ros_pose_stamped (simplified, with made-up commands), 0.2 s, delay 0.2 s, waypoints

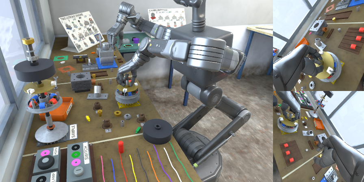R 391 -283 207, 0 0 -100, 91 42 0, 11, tips 15 28 124, 15 65 125, 6 43 74, -10 40 66, -21 39 59. L 439 -26 105, 0 0 -100, -76 64 0, 18, tips 15 -29 124, 24 -61 126, 7 -63 125, -10 -40 60, -21 -39 54. Base. Camera 779 758 555, -39 -78 -50, -90 44 1
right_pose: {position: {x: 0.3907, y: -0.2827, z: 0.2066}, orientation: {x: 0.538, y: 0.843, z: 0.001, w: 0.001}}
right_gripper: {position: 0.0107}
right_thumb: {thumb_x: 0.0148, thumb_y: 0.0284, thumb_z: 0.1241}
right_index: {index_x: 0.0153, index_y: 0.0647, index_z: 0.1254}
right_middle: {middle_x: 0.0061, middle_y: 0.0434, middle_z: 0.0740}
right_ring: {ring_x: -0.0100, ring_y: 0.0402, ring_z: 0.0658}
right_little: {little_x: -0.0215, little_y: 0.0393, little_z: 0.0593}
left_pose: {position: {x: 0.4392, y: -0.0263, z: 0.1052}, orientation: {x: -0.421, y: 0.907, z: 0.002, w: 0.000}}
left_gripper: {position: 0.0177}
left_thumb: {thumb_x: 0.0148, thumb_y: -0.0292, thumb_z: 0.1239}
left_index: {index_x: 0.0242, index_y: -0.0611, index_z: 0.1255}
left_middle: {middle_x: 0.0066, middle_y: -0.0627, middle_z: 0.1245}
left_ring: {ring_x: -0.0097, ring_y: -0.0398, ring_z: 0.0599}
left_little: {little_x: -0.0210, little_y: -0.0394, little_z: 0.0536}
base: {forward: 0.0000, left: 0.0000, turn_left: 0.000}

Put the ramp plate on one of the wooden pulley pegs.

right_pose: {position: {x: 0.3908, y: -0.2825, z: 0.2068}, orientation: {x: 0.540, y: 0.841, z: 0.000, w: -0.001}}
right_gripper: {position: 0.0108}
right_thumb: {thumb_x: 0.0147, thumb_y: 0.0279, thumb_z: 0.1244}
right_index: {index_x: 0.0148, index_y: 0.0654, index_z: 0.1254}
right_middle: {middle_x: 0.0060, middle_y: 0.0433, middle_z: 0.0740}
right_little: {little_x: -0.0207, little_y: 0.0394, little_z: 0.0595}
left_pose: {position: {x: 0.4394, y: -0.0262, z: 0.1160}, orientation: {x: -0.418, y: 0.908, z: 0.003, w: 0.000}}
left_gripper: {position: 0.0039}
left_thumb: {thumb_x: 0.0158, thumb_y: -0.0393, thumb_z: 0.1219}
left_index: {index_x: 0.0226, index_y: -0.0538, index_z: 0.1235}
left_middle: {middle_x: 0.0059, middle_y: -0.0582, middle_z: 0.1226}
left_ring: {ring_x: -0.0098, ring_y: -0.0409, ring_z: 0.0578}
left_little: {little_x: -0.0206, little_y: -0.0396, little_z: 0.0523}
base: {forward: -0.0003, left: -0.0001, turn_left: 0.000}
